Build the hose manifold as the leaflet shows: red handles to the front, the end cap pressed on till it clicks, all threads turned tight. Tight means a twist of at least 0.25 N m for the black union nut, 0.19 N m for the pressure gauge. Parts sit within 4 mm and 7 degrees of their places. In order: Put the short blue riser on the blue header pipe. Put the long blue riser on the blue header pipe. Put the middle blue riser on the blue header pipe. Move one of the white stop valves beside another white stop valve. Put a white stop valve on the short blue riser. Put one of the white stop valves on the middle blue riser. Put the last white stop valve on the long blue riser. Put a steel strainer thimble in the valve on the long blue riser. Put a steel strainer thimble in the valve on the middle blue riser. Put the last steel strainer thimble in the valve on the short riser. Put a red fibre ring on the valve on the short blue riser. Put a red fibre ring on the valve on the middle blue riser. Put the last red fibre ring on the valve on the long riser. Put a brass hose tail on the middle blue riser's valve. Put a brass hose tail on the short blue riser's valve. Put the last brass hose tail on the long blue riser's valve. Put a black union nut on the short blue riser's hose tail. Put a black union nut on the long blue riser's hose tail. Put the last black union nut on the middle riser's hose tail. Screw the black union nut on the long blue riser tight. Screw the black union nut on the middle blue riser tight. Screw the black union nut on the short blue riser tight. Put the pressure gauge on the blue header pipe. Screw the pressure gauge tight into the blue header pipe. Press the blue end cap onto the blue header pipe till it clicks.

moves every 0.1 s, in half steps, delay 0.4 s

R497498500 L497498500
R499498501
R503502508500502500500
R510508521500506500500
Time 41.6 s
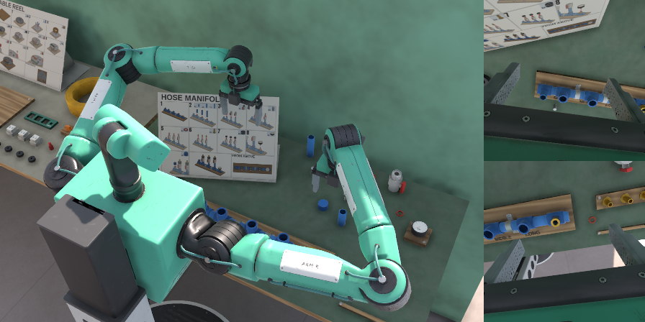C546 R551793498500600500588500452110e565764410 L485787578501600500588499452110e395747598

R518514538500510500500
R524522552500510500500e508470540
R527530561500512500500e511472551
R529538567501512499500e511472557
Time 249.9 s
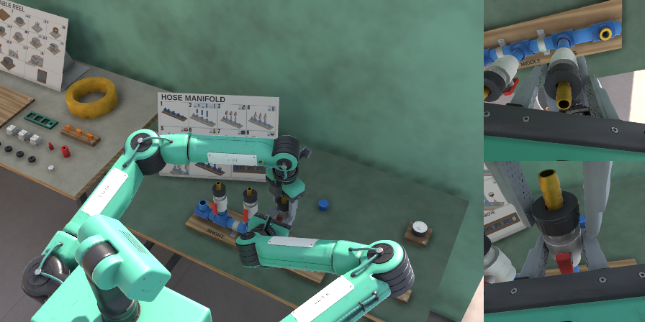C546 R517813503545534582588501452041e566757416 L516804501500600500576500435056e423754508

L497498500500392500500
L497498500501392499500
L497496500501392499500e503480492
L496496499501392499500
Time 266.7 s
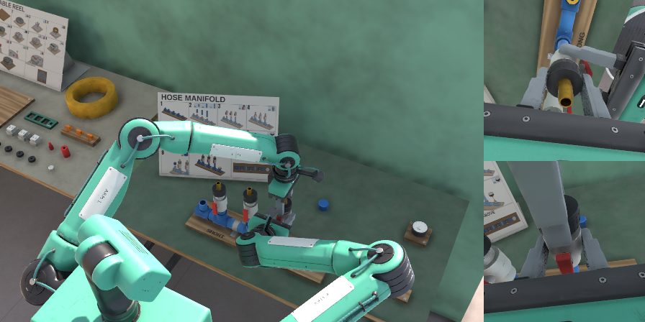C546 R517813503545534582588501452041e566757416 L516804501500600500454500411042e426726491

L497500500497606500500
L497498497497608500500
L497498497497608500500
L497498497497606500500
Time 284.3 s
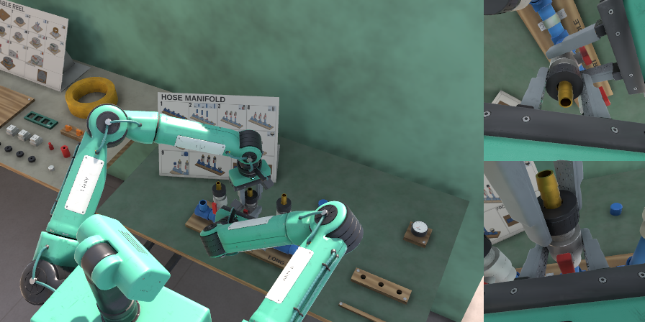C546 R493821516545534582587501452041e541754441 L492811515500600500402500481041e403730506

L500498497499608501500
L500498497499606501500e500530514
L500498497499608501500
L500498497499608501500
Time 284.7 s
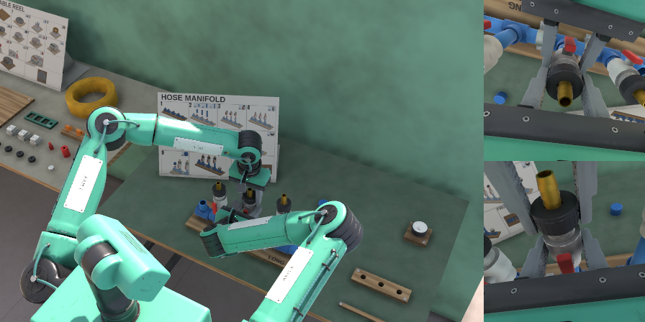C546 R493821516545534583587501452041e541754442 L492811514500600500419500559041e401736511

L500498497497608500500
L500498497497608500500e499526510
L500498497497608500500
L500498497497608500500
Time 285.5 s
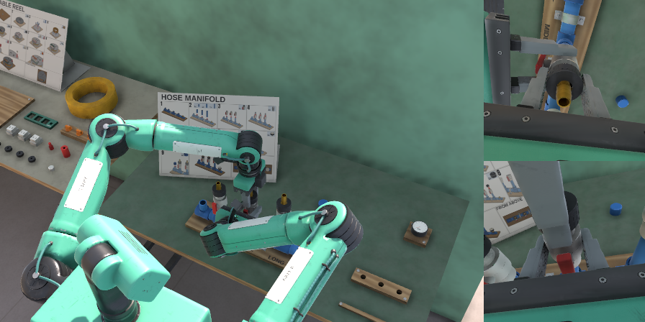C546 R493821516545534582587501452041e541754441 L492811515500600501563499578041e399747516

L500498497497608503500
L500498497499608501500e504520504
L500498497499608501500
L500498497499606501500
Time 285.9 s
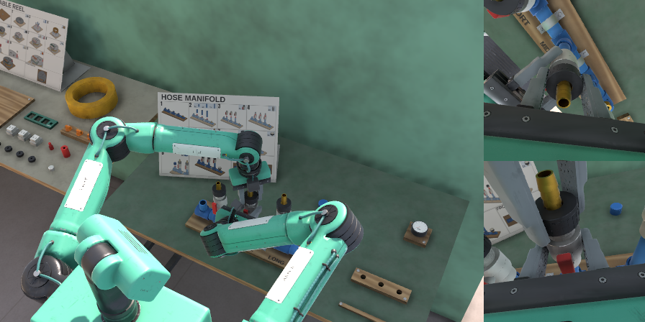C546 R493821516545534582587501451041e541754441 L492811515501600501600499508041e399752518

L500498497499600501500
L500498497499564501500e506506500
hold
hold
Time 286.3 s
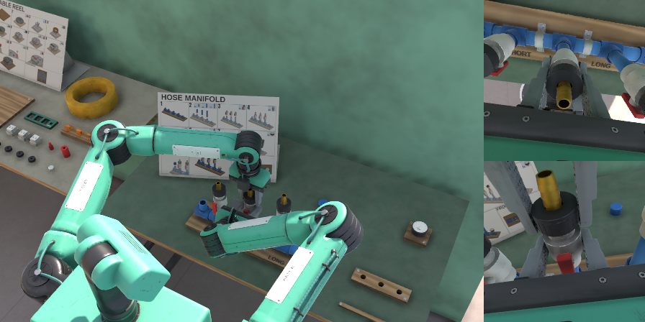C546 R493821516545534582587501451041e541754441 L492811515501600500574499433041e398756519

hold
L500498497500500500515
hold
hold
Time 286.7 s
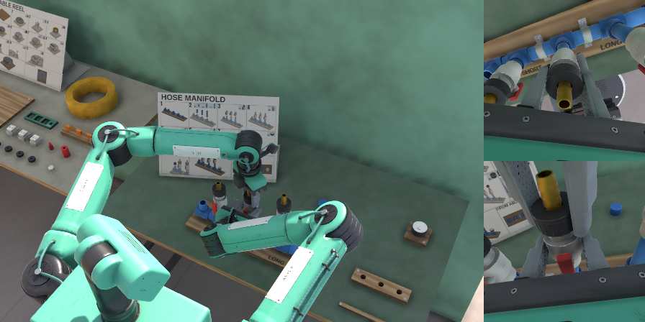C546 R493821516545534582587501451041e541754442 L491811515500600500553500415041e399757519

hold
L500498497500476500500
L500498497501432501500
L499498499501402501500
L499498499501394499500
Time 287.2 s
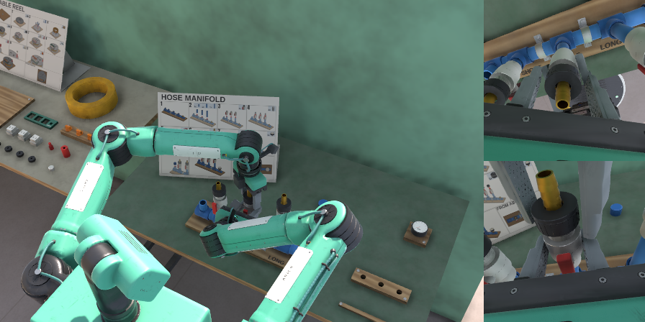C546 R493821516545533583588500452041e541754442 L492811514500600500553499415056e399757519

L499500499501392499500e503482494
L499498499500392500500
L500496500501392501500
L499498499501390501500
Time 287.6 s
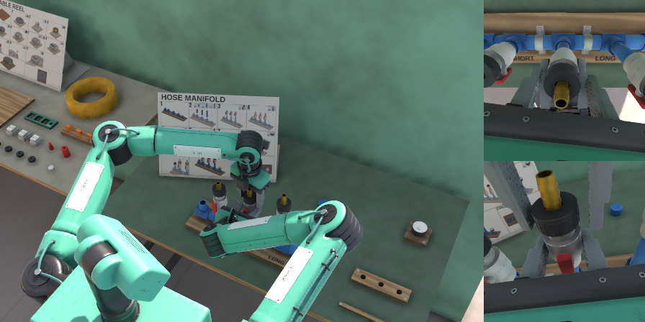C546 R493821516545533583588500452041e541754442 L492811514500600500589500454056e399755519

L499498499503392500500e504482493
L499498499501392499500
L500498497501392499500
L500498497501392499500e507478490
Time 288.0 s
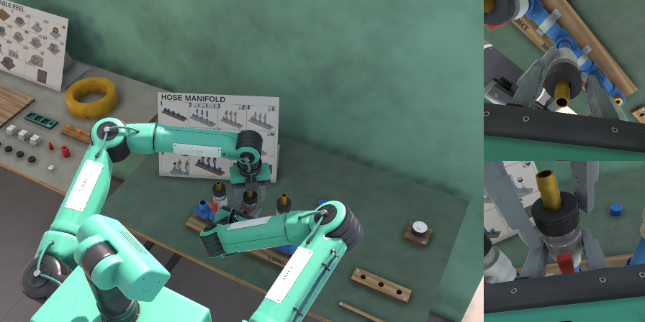C546 R493821516545533583588500452041e541754442 L492811514500600500595500533056e399750517

L500498497503392500500
L499498499501392501500
L499498499500394500500
L499498499501394499500e507476487
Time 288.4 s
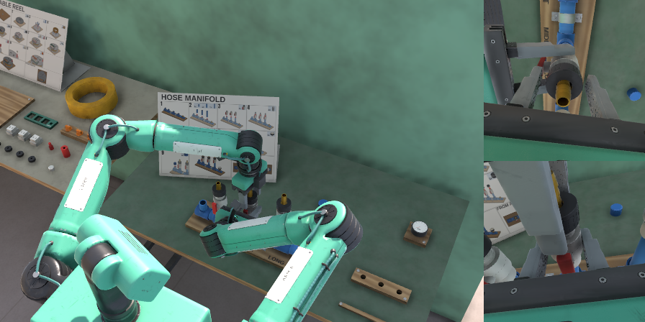C546 R493821516545533583588500452041e541754442 L492811514500600500541500591056e399745515

L499498499503392500500
L499496499501392501500
L500498497500392500500
L499498499503392500500e511472483
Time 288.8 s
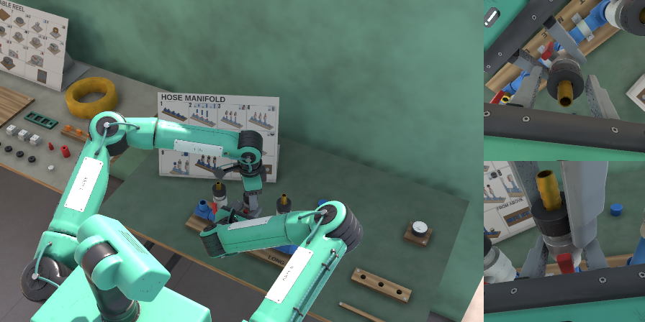C546 R493821516545533583588500452041e541754442 L492811514500600500462500593056e400740513

L499498499503392500500
L500496497501392499500
L499498499500394500500
L499498499501394501500e517472475
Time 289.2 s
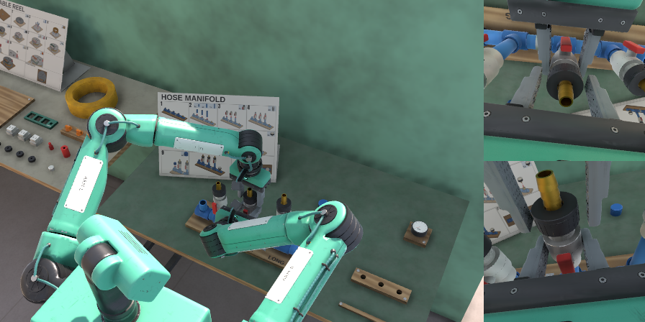C546 R493821516545533583588500452041e541754442 L492811514500600499407500536056e402734509

L499498499501392501500
L500498497501392501500
L499498499501416499500
L499498499501458499500
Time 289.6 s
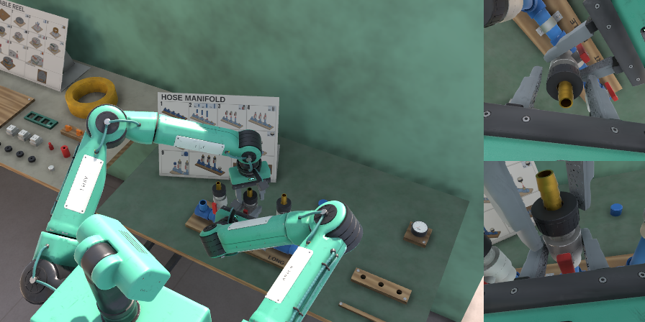C546 R493821516545533583588500452041e541754442 L491811514500600499410500457056e404727505

hold
hold
L499498499500502500481
hold
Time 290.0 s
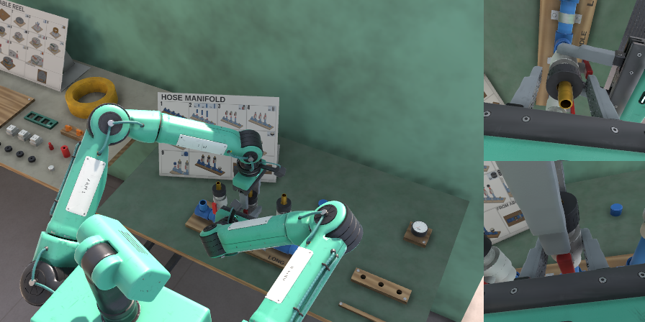C546 R493821516545533583588500452041e541754442 L492811514501600500457500410056e406722500

hold
L500498497500500500494
L500498497500524500500
L500498497500568500500
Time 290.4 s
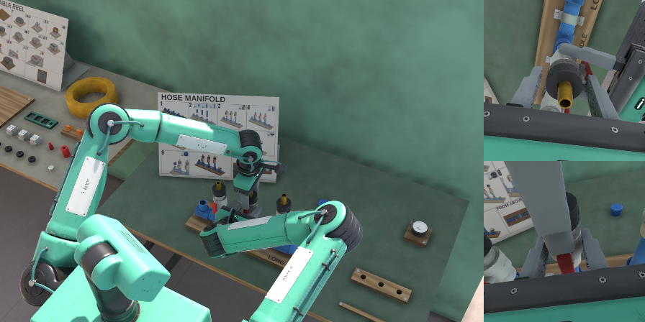C546 R493821516545533583588500452041e541754442 L492811514500600500458500409042e406722500

L500498497499598501500
L500498497497608500500
L500498497497608500500e493534524
L499498496497608500500
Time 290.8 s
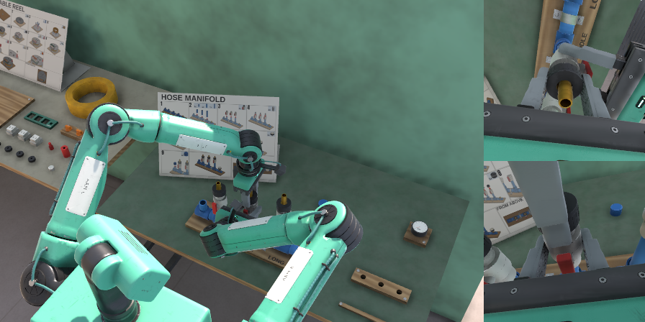C546 R493821516545533583588501452041e541754442 L492811514500600500446500416041e405724502

L499498496499608501500
L500498497499606501500
L500498497499608501500
L500498497499608501500
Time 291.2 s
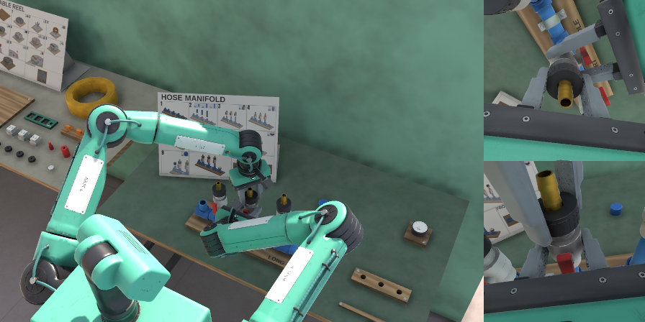C546 R493821516545534582587501452041e541754441 L492811515500600500402500481041e402731507

L499498496499606501500e500528514
L499498496499608501500
L499498496499610501500
L499498499497608503500
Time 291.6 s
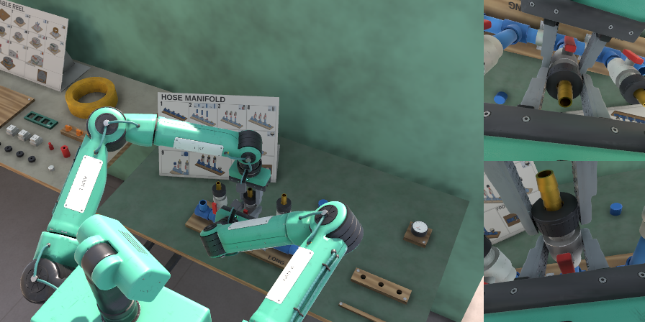C546 R493821516545534582587501452041e541754441 L492811515500600501419500558041e401738512

L500498497497608503500e501526510
L500498497497608500500
L500498497497608500500
L500498497499608501500
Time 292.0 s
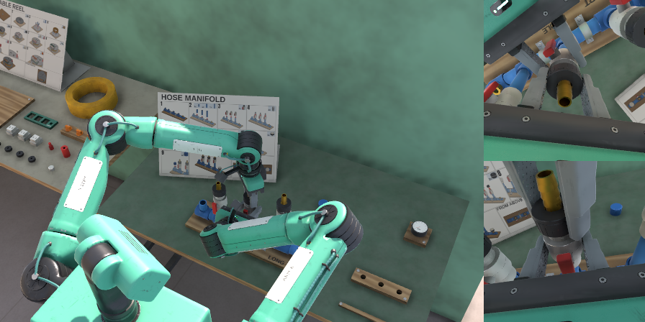C546 R493821516545534583587501452041e541754442 L492811514500600501486499599041e400744515

L500498497499608501500e503522506
L499498496496608501500
L499498496497608503500
L500498497499606501500
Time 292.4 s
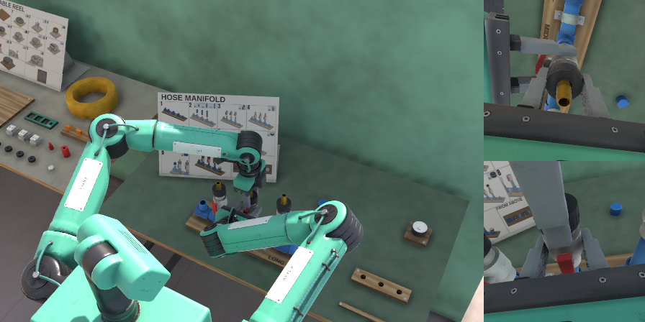C546 R493821516545534582587501451041e541754441 L492811515500600501563499578041e399749517

L500498497499608501500e507518504
L500498497499610501500
L500498497499608501500
L500498497500608503500
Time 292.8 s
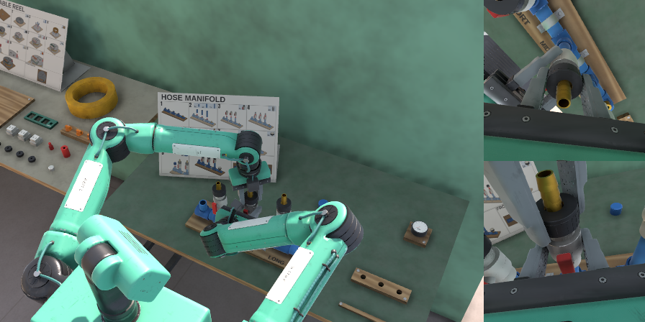C546 R493821516545534582587501451041e541754441 L492811515501600501600499508041e398753518

L500498497500582503500
L500498497499540501500
hold
hold
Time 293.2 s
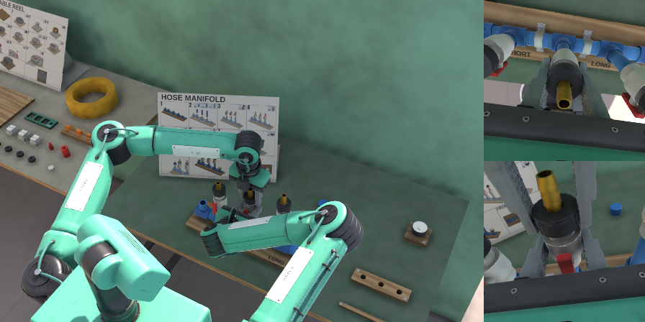C546 R493821516545534582587501451041e541754441 L492812515501600500574499433041e398757519

L500498497501500501515
hold
L500498497
hold
